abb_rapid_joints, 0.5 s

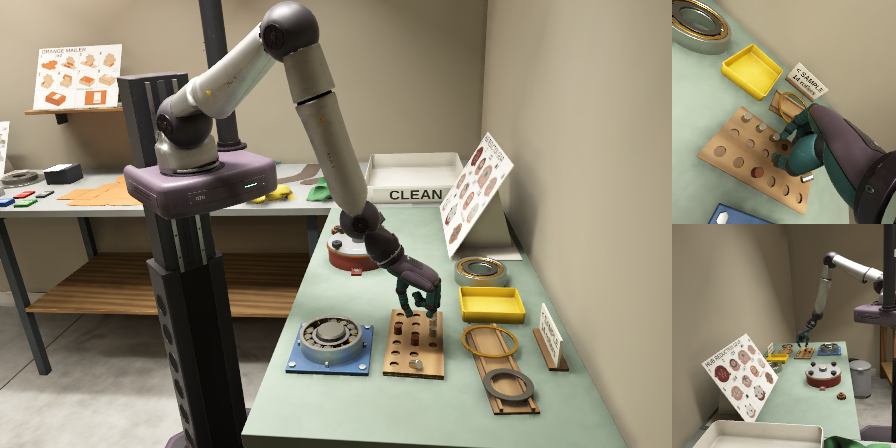R joints -17 62 6 101 -32 -19 7, 515 246 916, 0 -1 -100, 71 70 -1, 13, tips 15 27 124, 15 67 125, 6 43 74, -10 40 66, -22 39 60. Torso joints 878. Base. Camera 1113 -409 1461, -74 56 -37, 62 78 -6
MoveAbsJ [-17.2,62.1,5.9,100.7,-31.7,-19.0,7.3], vmax, fine, tool0;
g_MoveTo 13.4;
Set_thumb [15.4,26.8,124.4];
Set_index [15.3,67.0,125.5];
Set_middle [6.3,43.4,74.4];
Set_ring [-9.8,40.5,66.0];
Set_little [-21.7,38.7,59.7];
Set_torso [878.2];
Set_base [0.0,0.0,0.0];

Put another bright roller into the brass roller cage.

MoveAbsJ [-18.4,66.5,6.4,94.2,-31.3,-17.2,7.6], vmax, fine, tool0;
g_MoveTo 14.0;
Set_thumb [15.5,25.9,124.5];
Set_index [15.1,66.7,125.5];
Set_middle [6.2,43.9,74.6];
Set_little [-21.5,38.6,59.7];
Set_base [0.1,0.0,0.0];
